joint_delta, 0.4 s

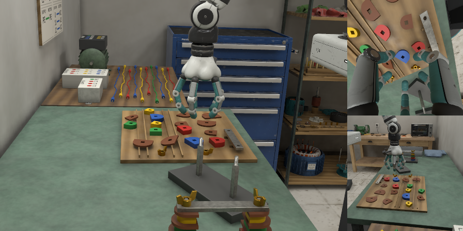R joints 3 31 122 1 28 -102, 493 -22 118, -1 1 -100, -15 99 1, 73, tips 0 -49 147, 40 -13 147, 25 34 147, -25 34 147, -40 -13 147. Torso joints 763. Base. Camera 671 1071 451, -9 -95 -31, -100 9 4

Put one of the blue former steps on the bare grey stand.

R512543488498465485484t500508500i497501500m498497500r502497500l503501500 B500500500
